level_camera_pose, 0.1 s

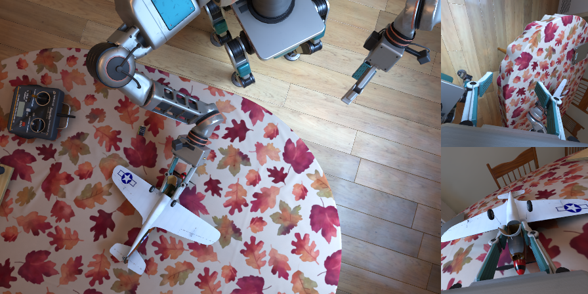R -162 1175 -18, -46 31 -83, -83 20 53, 35. L 364 992 270, -27 87 -41, -47 -50 -73, 100. Camera 1990, 0 99 10, 100 0 0
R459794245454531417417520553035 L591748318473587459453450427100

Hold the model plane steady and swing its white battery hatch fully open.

R459795245454531417417520553000
